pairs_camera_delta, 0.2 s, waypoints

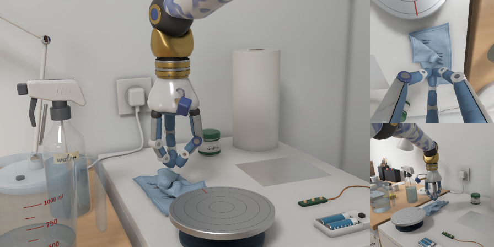R -19 64 749, 1 97 25, -95 -6 29, 1, tips 0 -9 146, 7 4 145, -7 4 145. Camera 308, -3 -97 -25

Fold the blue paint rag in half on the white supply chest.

position x=+4 y=+1 z=+2 rotation rx=-0.2 ry=-9.3 rz=-1.5 grip=+2 thumb thumb_x=+0 thumb_y=-1 thumb_z=+1 index index_x=+2 index_y=+1 index_z=+1 middle middle_x=-1 middle_y=+1 middle_z=+2
